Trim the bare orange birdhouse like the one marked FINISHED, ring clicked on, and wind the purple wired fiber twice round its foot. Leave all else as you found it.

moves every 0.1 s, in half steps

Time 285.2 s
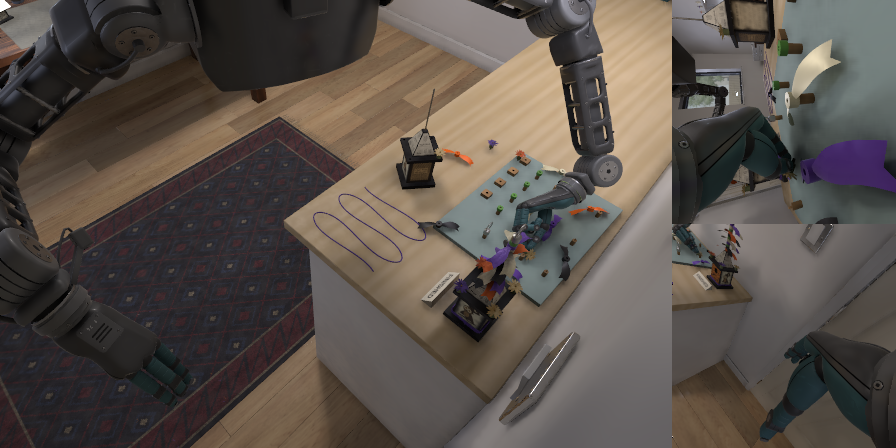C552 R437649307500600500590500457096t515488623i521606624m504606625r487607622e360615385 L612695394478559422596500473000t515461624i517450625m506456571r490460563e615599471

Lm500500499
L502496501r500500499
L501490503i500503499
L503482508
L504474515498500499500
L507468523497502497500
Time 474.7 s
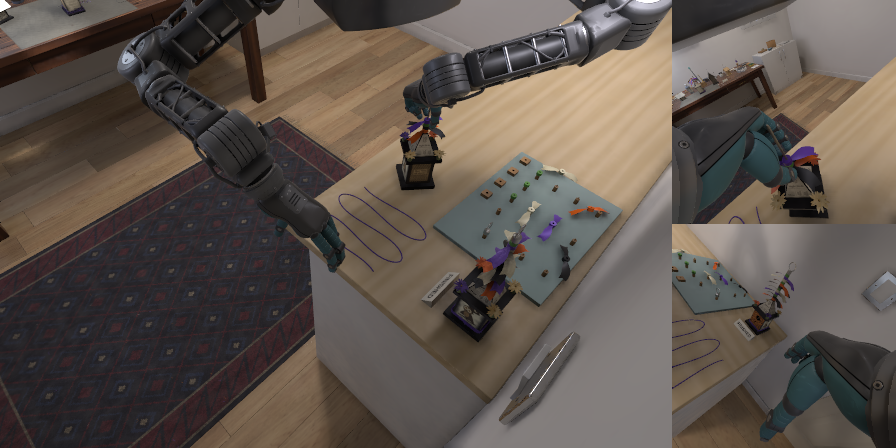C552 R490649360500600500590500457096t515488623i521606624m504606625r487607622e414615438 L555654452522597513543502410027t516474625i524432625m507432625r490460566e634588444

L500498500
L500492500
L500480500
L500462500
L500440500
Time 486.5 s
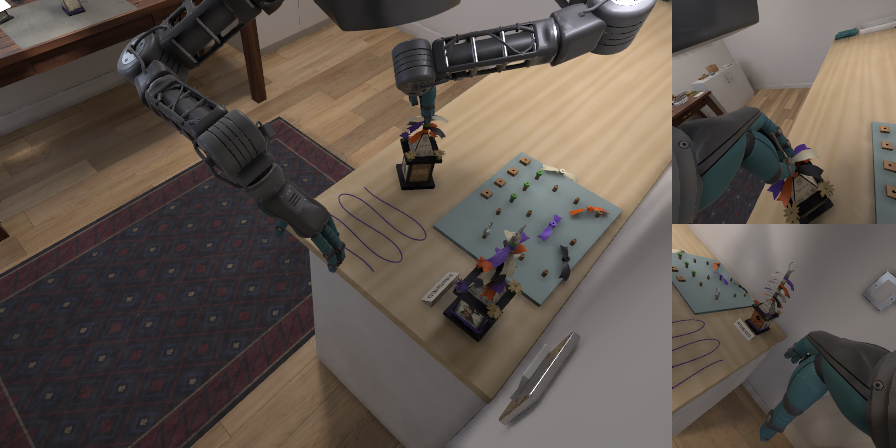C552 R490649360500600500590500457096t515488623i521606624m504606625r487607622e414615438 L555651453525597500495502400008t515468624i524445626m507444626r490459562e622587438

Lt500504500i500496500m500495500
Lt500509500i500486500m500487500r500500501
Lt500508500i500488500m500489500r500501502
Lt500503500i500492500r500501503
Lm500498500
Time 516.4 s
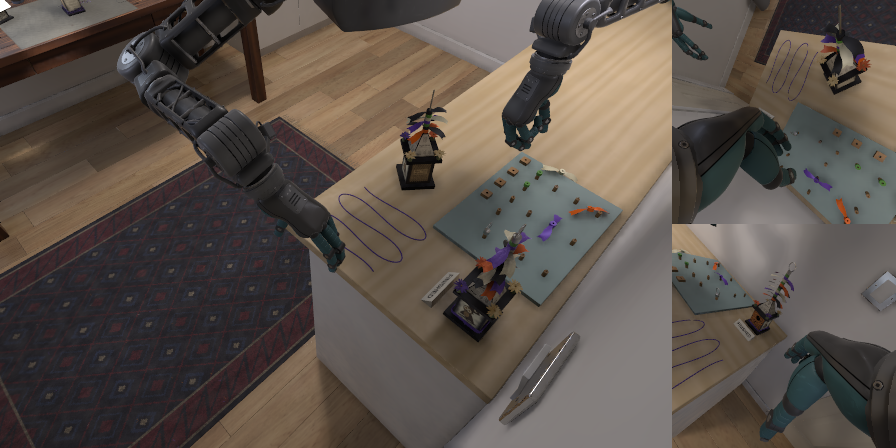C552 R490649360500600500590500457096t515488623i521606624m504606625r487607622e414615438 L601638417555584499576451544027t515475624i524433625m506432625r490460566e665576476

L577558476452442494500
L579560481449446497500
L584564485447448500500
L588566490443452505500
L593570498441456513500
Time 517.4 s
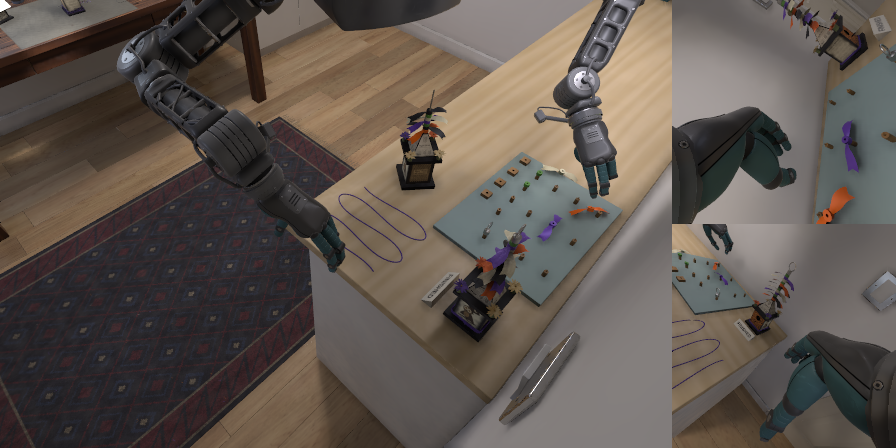C552 R490649360500600500590500457096t515488623i521606624m504606625r487607622e414614438 L648672416537585462517534592027t515475624i524433625m506432625r490460566e671591523

L563550522482498540500e491506544
L558546518486498540500e490514537
L552544517492498538500e490516526
L541538516498500534500e490518517
L534532513500502529500e490522513
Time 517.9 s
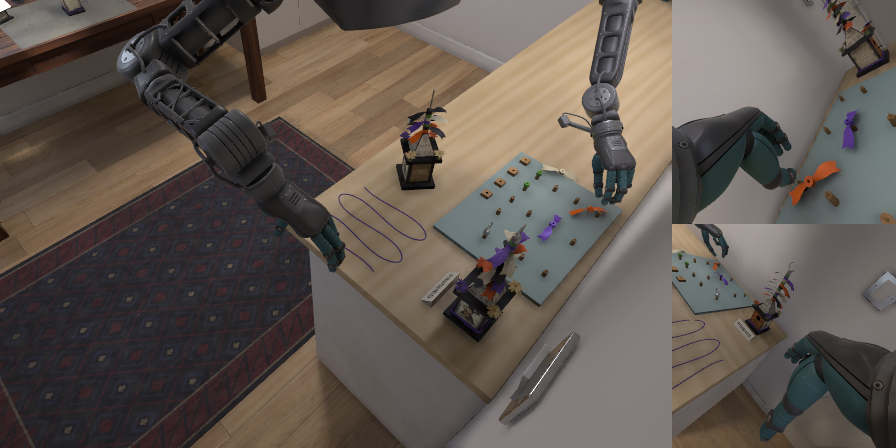C552 R490649360500600500590500457096t515488623i521606624m504606625r487607622e414614438 L660683421508590457503543590027t515475624i524433625m506432625r490460566e668594531

L522526510502502521500
L513518506501500512500
hold
L500502500
hold
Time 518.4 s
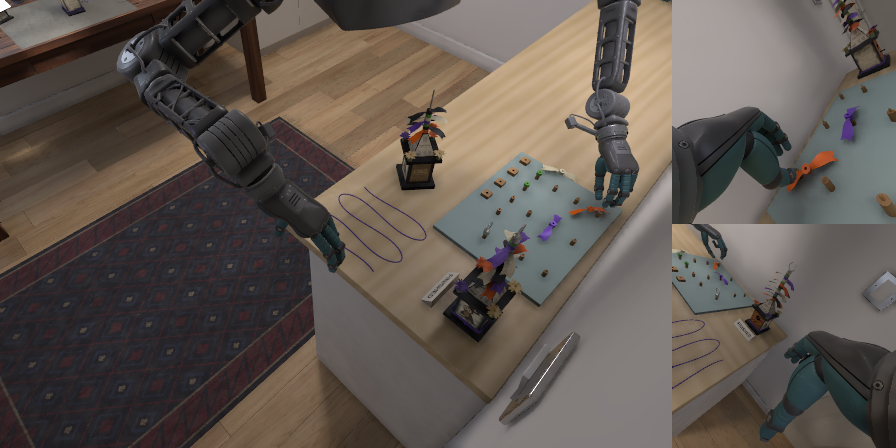C552 R490649360500600500590500457096t515488623i521606624m504606625r487607622e414614438 L663687422502590457500543591027t515475624i524433625m506432625r490460566e667597532

hold
hold
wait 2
L495506502
L489514504
L482526505
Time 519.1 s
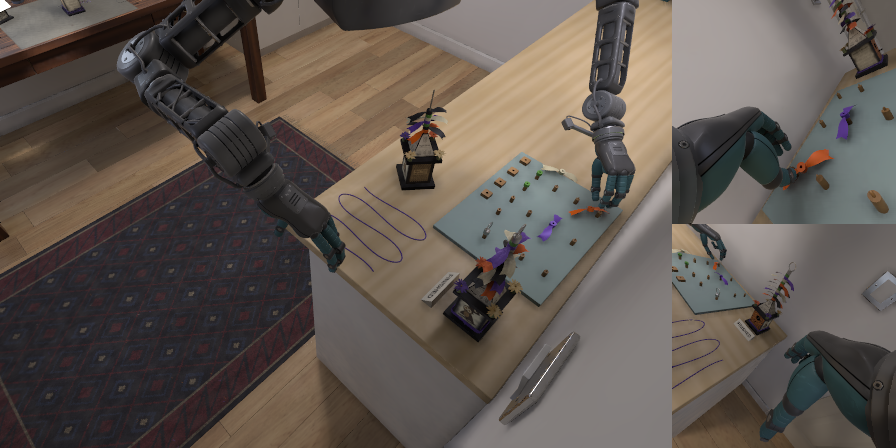C552 R490649360500600500590500457096t515488623i521606624m504606625r487607622e414614438 L661689422502590457500543590027t515475624i524433625m506432625r490460566e667597532

L480532504499498497500
L488528503
L494518504
hold
L500502500
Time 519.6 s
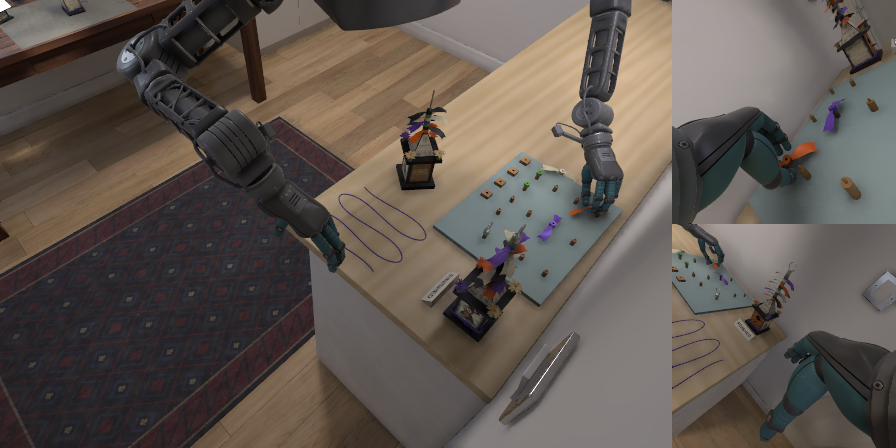C552 R490649360500600500590500457096t515488623i521606624m504606625r487607622e414614438 L659694423503590457500543590027t515475624i524433625m506432625r490460566e666601531

hold
hold
Lt500496500i500505500m500505500
hold
Li500505500
Lt500497500i500505500m500505500
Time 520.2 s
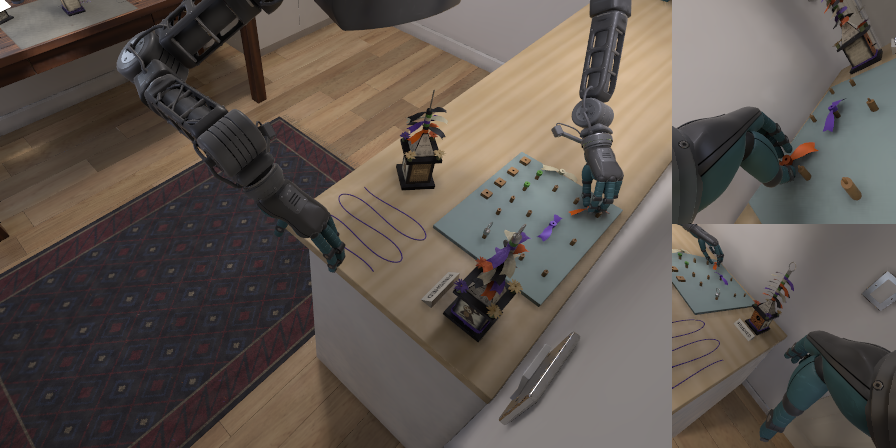C552 R490649360500600500590500457096t515488623i521606624m504606625r487607622e414614438 L659694423503590457500543590018t515471624i524438625m506437625r490460566e666601531

Lt500497500i500505500m500505500
Lt500497500i500506500m500505500
Lt500496500i500506500m500505500
Li500506500m500505500
Lt500501500i500501499m500505500
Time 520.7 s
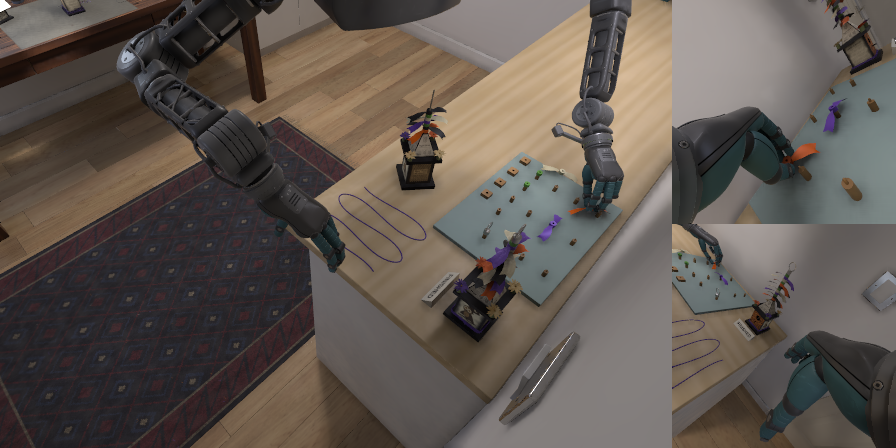C552 R490649360500600500590500457096t515488623i521606624m504606625r487607622e414614438 L659694423503590457500543590009t515468624i524444626m506444626r490460566e666601531

Lt500497499i499503499m500501499
Lr500500498
Lr500500497
hold
Lr500499498
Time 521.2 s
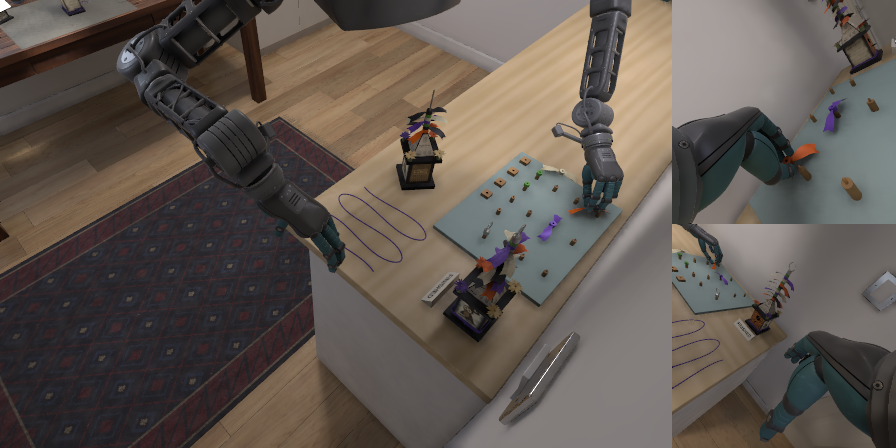C552 R490649360500600500590500457096t515488623i521606624m504606625r487607622e414614438 L659694423503590457500543590009t515468624i524445626m506444625r490459563e666601531

hold
hold
L500496500
L500490500
L496474500502502496500
L486458496501504492500
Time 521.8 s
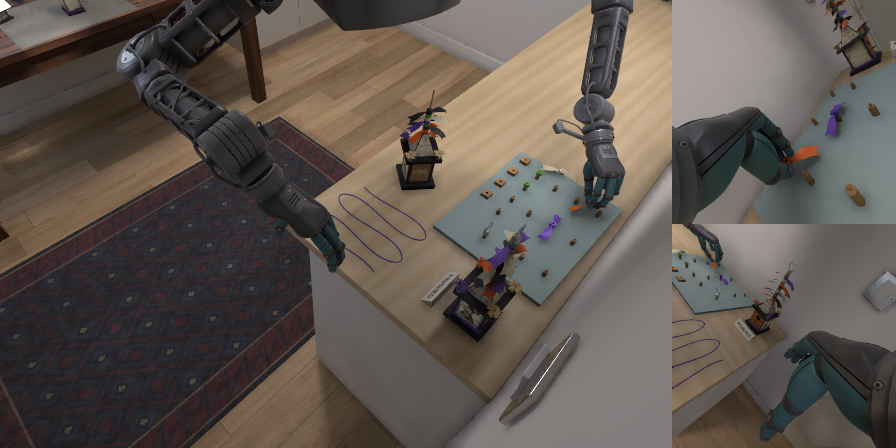C552 R490649360500600500590500457096t515488623i521606624m504606625r487607622e414614438 L658690423505590457502543590008t514468624i524445626m506444625r490459562e666600532

L473446492504508482500
L458438490507512475500
L450436490510518469500
L445442490511522466500
L442446491514524465500
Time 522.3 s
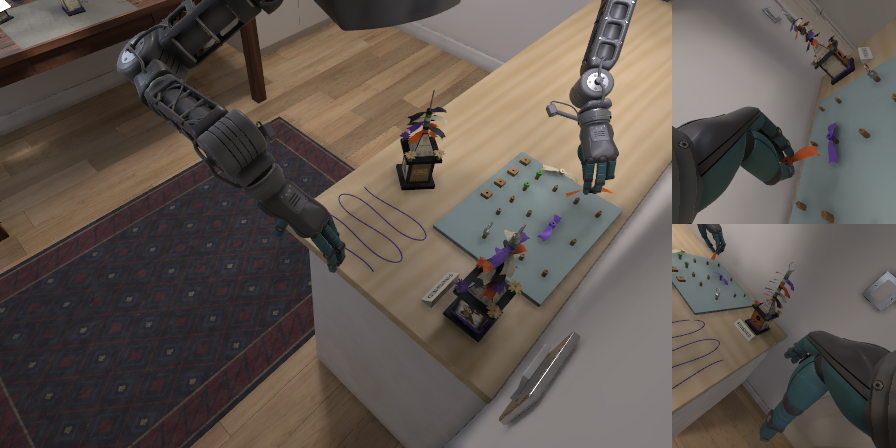C552 R491649360500600500590500457096t515488623i521606624m504606625r487607622e414614438 L646674420521590461525534591008t514468624i524445626m506444625r490459562e669590532

L436448491517528464500
L432446491519534463500e513474471
L427446491521540463500
L424442489524550462500
L417442489527558464500
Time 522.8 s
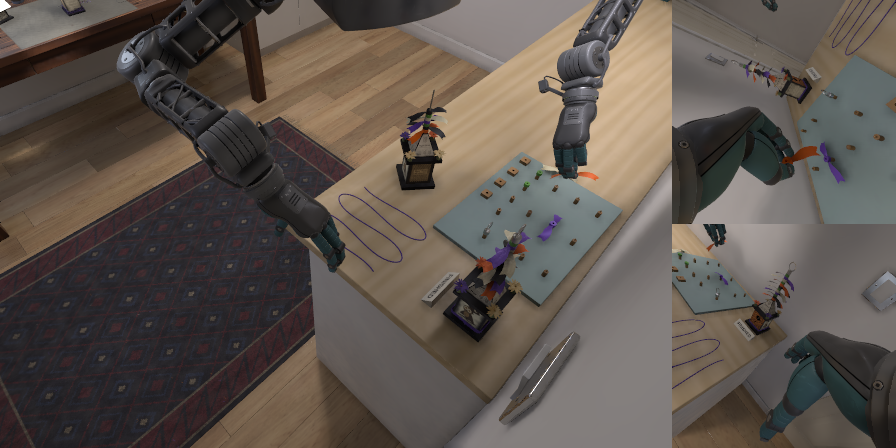C552 R490649360500600500590500457096t515488623i521606624m504606625r487607622e414614438 L627659418538586465563504577008t514468624i524445626m506444625r490459562e672585523

L415442490529562469500
L417446495529564474500t502497499r500500499
L419446505530566478500
L421446515531568481500
L425444521530568483500
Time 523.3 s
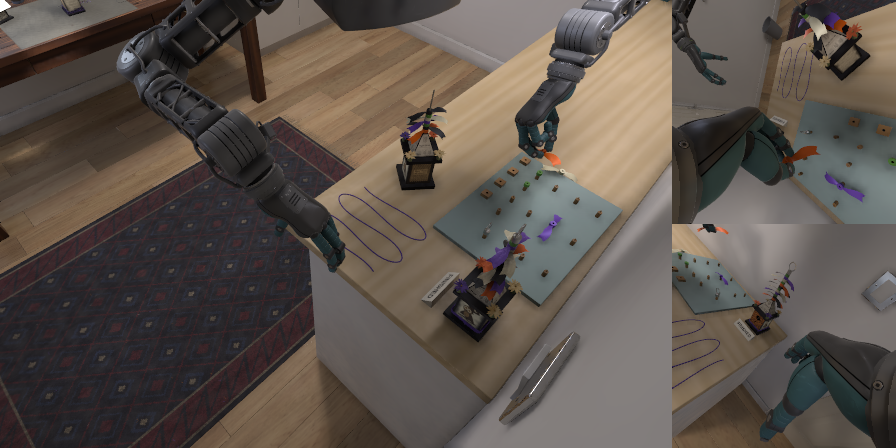C552 R490649360500600500590500457096t515488623i521606624m504606625r487607622e414614438 L605644419536586464593472525008t515467624i524445626m506444625r490459562e673576502

L428444527529568485500
Re500500500 L430442532530568487500e481454421
L431440537529568489500
L433442542529568489500
L433446546528568491500t500497500m500502500
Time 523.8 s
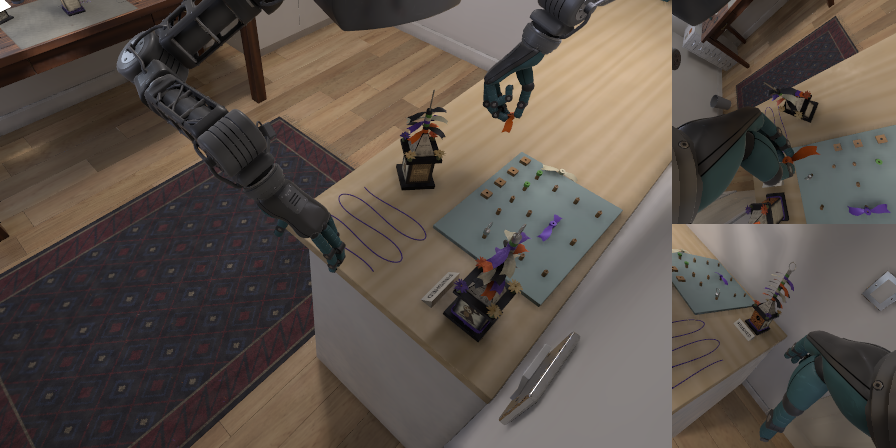C552 R490649360500600500590500457096t515488623i521606624m504606625r487607622e414614438 L587629429525591467583462458008t515467624i524445626m506444625r490459562e667565481

L433454546528568495500
L434462549528568497500e451482420
L434474549526568496500e446486421
L436486550525570498500e438498419
L436500550526570501500e433516419
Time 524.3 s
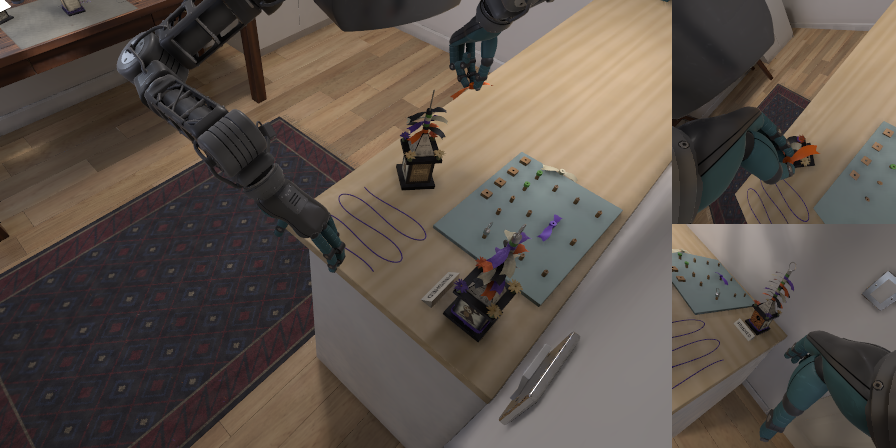C552 R490649360500600500590500457096t515488623i521606624m504606625r487607622e414614438 L569622443510597478537476410007t515467624i524445626m506444626r490459562e654561460

L436508550525568503500e429524424
L438518549527566503500e420526429
L444522545529564504500e417530436
L457522537525552503500e428524450
L467522529521538503500e441516465
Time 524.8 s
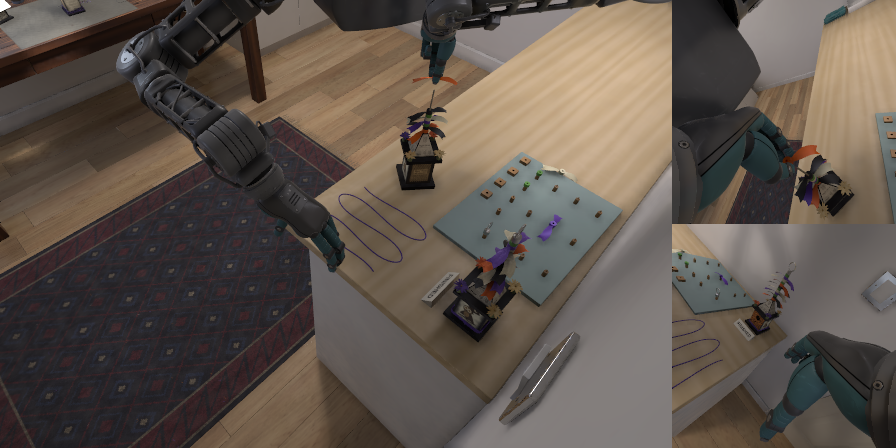C552 R490649360500600500590500457096t515488623i521606624m504606625r487607622e414614438 L554627455500600499483499401007t515467624i524445626m506444626r490459562e633567442

L481518518513524501500
L492512507506512501500
L499506502
hold
hold
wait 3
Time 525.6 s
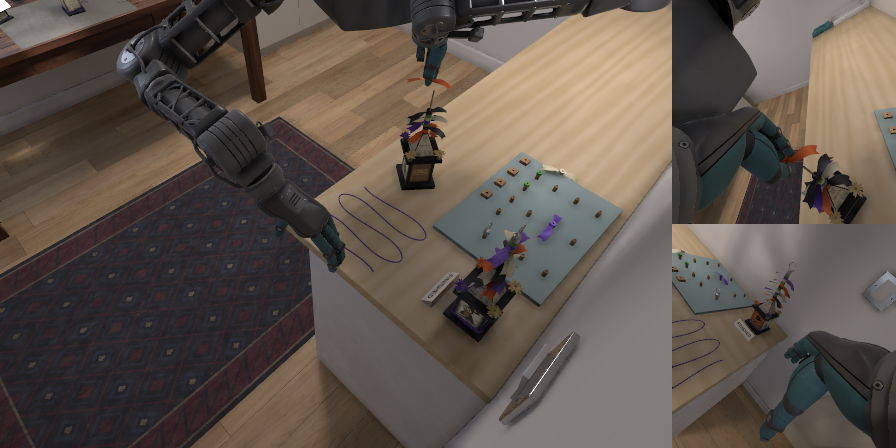C552 R490649360500600500590500457096t515488623i521606624m504606625r487607622e414614438 L552629457500600503475503403007t515467624i524445626m506444626r490459562e628569439

L505502494
L510504487499500502500
L515506481
L516508479499500502500
L510510487
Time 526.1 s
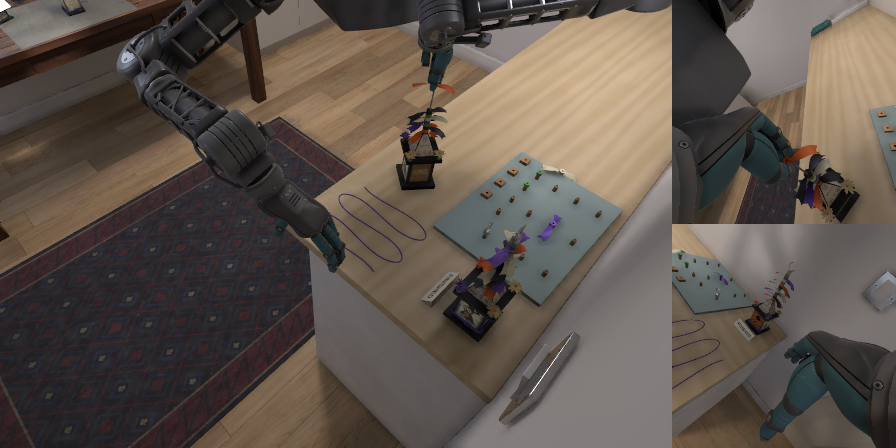C552 R490649360500600500590500457096t515488623i521606624m504606625r487607622e414614438 L555630453499600503475502403007t515467624i524445626m506444626r490459562e631570441

L503508499
L498508504
L499508502
L500508500
hold
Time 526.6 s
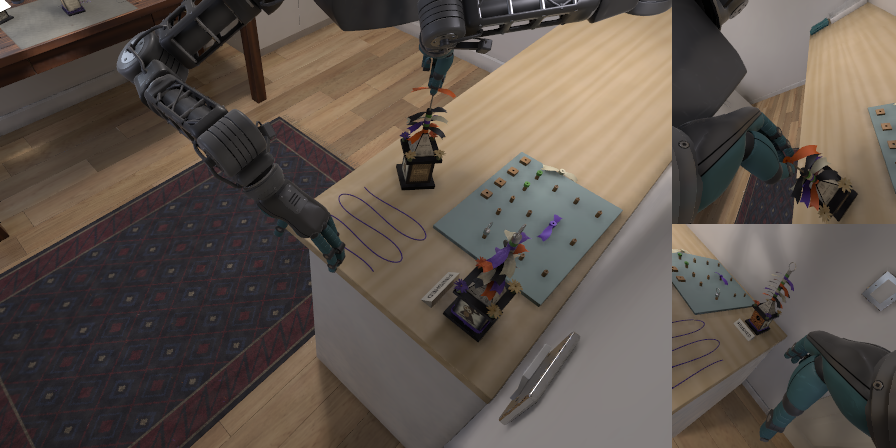C552 R490649360500600500590500457096t515488623i521606624m504606625r487607622e414614438 L555633453498600503475502403007t515467624i524445626m506444626r490459562e631572441

L500502500
hold
hold
L500504500
L500508500
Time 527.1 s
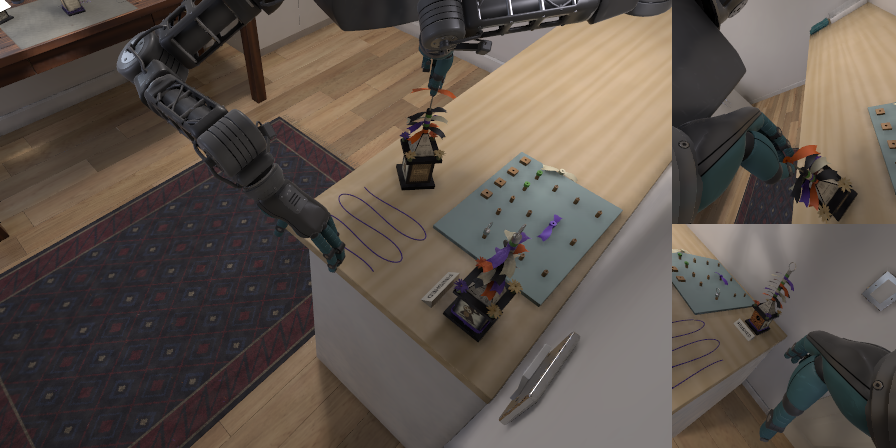C552 R490649360500600500590500457096t515488623i521606624m504606625r487607622e414614438 L555633453498600503475502403007t515467624i524445626m506444626r490459562e631572441

L500518500
L501530498502500501500e498510499
L501542498e496512498
L500544500e496516498
L499534502e498516499
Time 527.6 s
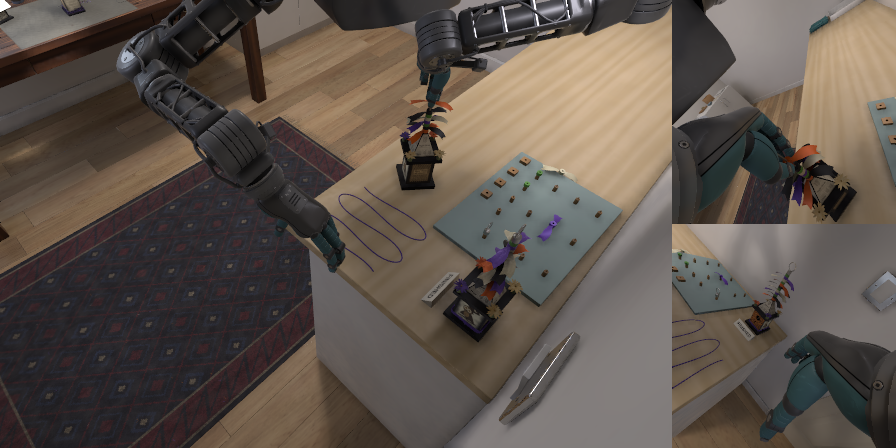C552 R490649360500600500590500457096t515488623i521606624m504606625r487607622e414614438 L555642453498600504475503403007t515467624i524445626m506444626r490459562e630575441

L500522500e500510500
L500512500e500506500
L500504500e500504500
hold
hold
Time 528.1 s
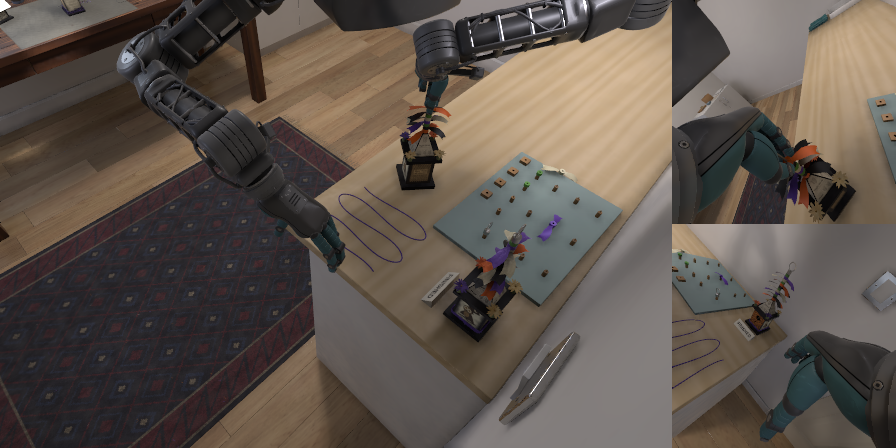C552 R490649360500600500590500457096t515488623i521606624m504606625r487607622e414614438 L555645453498600504475503403007t515467624i524445626m506444626r490459562e630577440

hold
Lt500498499i500501499m500501499
Lt500499500i500501500
Lt500501500i500499500m500499500
Lt500503500i500497500m500496500
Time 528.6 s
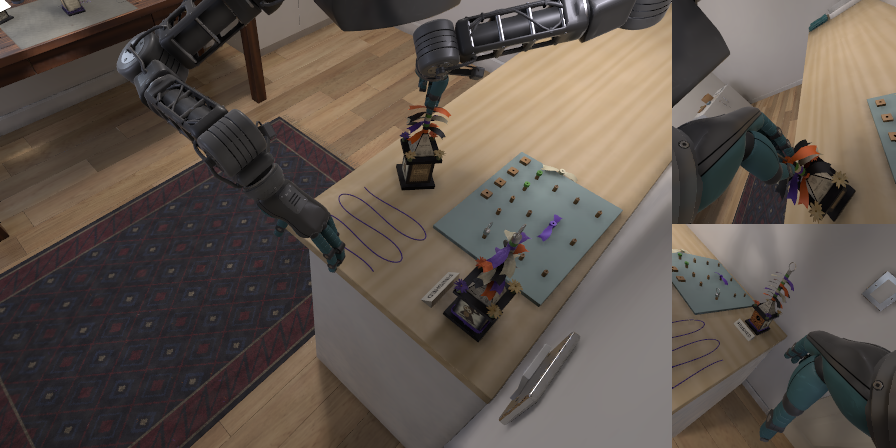C552 R490649360500600500590500457096t515488623i521606624m504606625r487607622e414614438 L555645453498600504475503403008t515468624i524445626m506444625r490459562e630577440

Lt500505500i500494500m500494500
Lt500509500i500487500m500489500r500500502
Lt500505500i500489500r500501503
Lt500502500i500493500r500501504
hold
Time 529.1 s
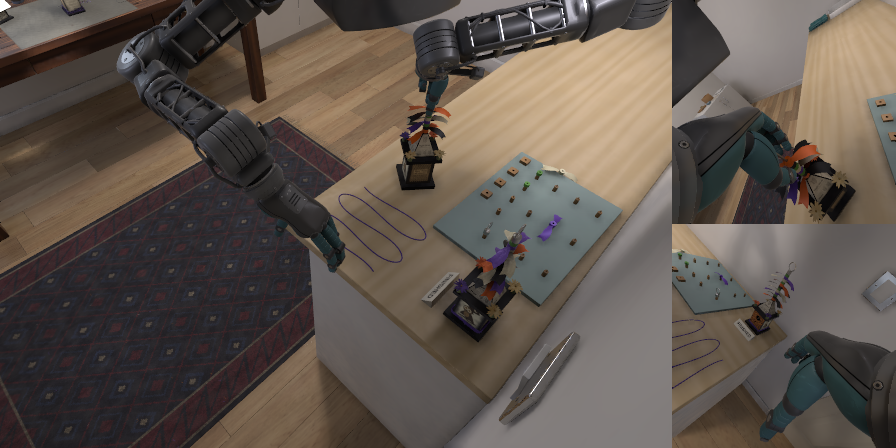C552 R490649360500600500590500457096t515488623i521606624m504606625r487607622e414614438 L555645453498600504475503403028t515475624i524432626m506433625r490460564e630577440

hold
hold
L500496500
L500490500
L500472500498500499500
L502456501
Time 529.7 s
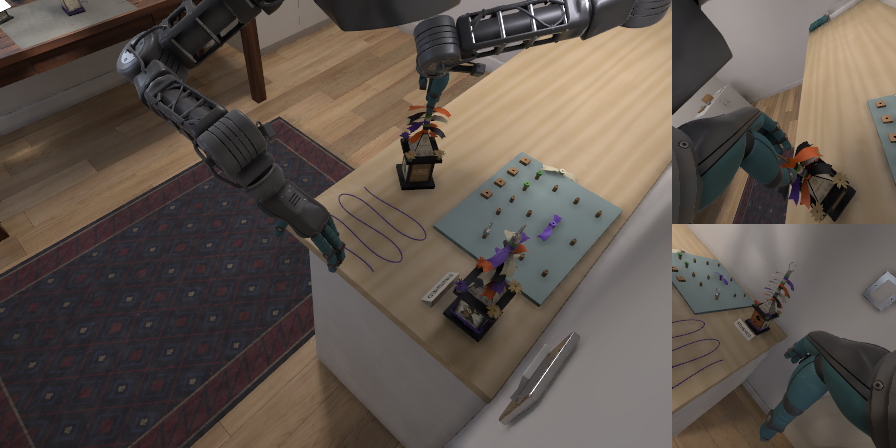C552 R490649360500600500590500457096t515488623i521606624m504606625r487607622e414614438 L555642453498600503475503403027t515475624i524432626m506432625r490460566e630576441

L506442501
L514438498500498500500e519464511
L534458493500492500500
L558490489501488498500
L581530486501484498500
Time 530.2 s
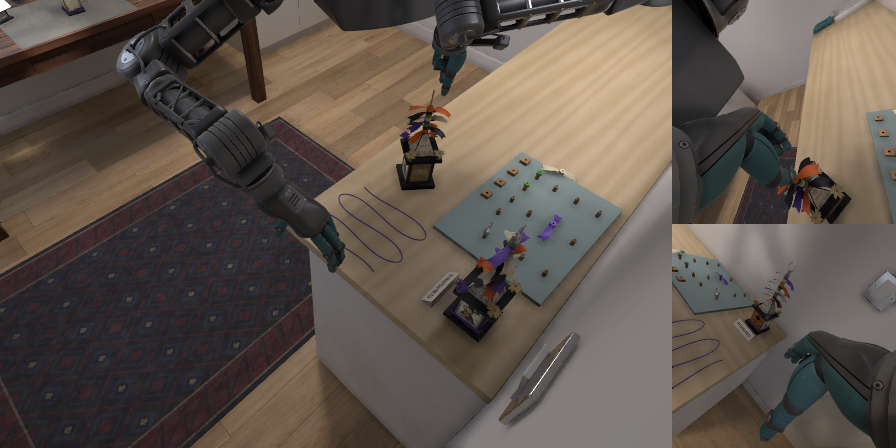C552 R490649360500600500590500457096t515488623i521606624m504606625r487607622e414614438 L563631452499600502480502402027t515475624i524432626m506432625r490460566e639569445

L595560484500480500500
L599580481500476500500e574524569
L597586480499476497500
L596588478499478497500
L595590480498478499500
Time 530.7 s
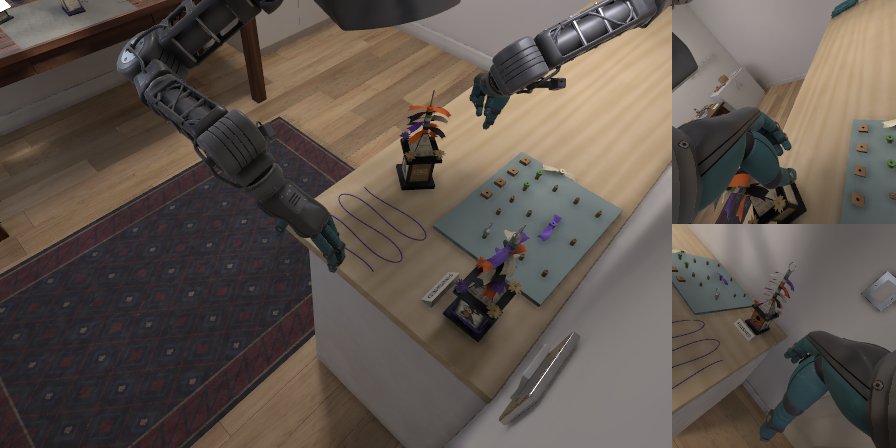C552 R490649360500600500590500457096t515488623i521606624m504606625r487607622e414614438 L588651447499600502501502400027t515475624i524432626m506432625r490460566e657577463

L597590480498478499500
L594590481497478497500e526522545
L592588481497480497500
L588584481498480499500
L573576485498482499500
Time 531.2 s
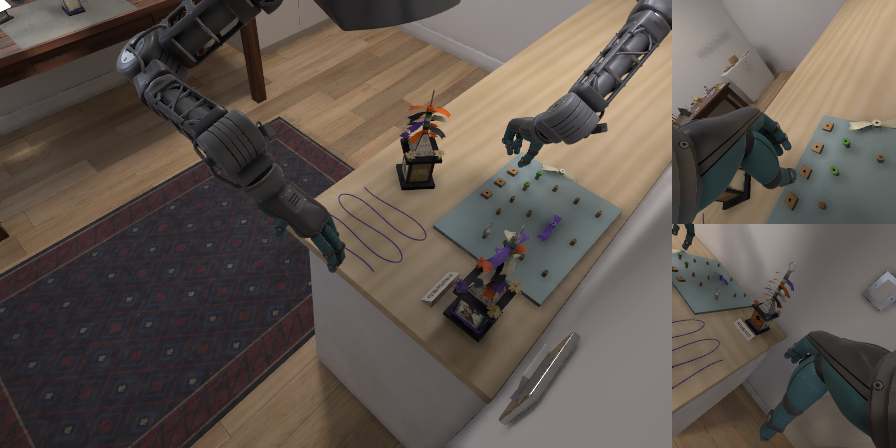C552 R490649360500600500590500457096t515488623i521606624m504606625r487607622e414614438 L613675441500600501520501402027t515475624i524432626m506432625r490460566e663585475

L555562490498488499500
L532540493498494499500
L515522496498496499500
hold
L500502500
